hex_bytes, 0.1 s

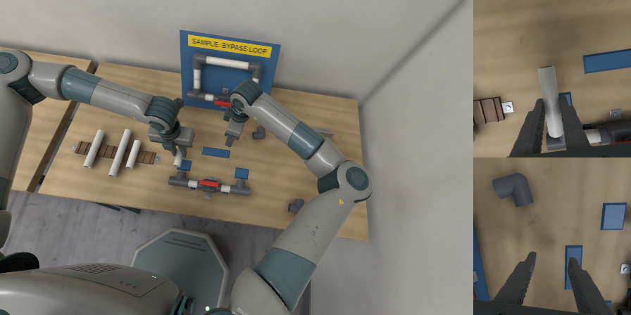R 25 750 383, -12 99 3, -29 -1 -96, 52. L -162 754 313, -1 100 0, 99 1 -13, 24. Base. Camera 819, 6 93 37, 100 -6 0

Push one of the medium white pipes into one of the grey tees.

83E7A77FE8138178F297680281585A800800800FFF800800800
